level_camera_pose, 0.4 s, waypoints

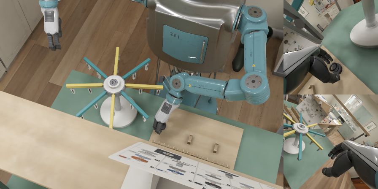R -345 1067 870, 0 100 0, -4 0 -100, 44, tips 15 17 124, 22 76 125, 4 76 125. L 53 1359 657, 0 100 -1, 54 0 84, 52, tips 15 -14 125, 21 -80 125, 4 -80 125. Base. Camera 1400, -2 86 51, 100 2 0
R414767468500600500496500400044t500500500i500500500m500500500 L513840414500600499554500584052t500500500i500500500m500500500 B500500500

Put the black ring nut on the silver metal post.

R414767468500600500495500400044t500499500 L513844414500600500554500584052
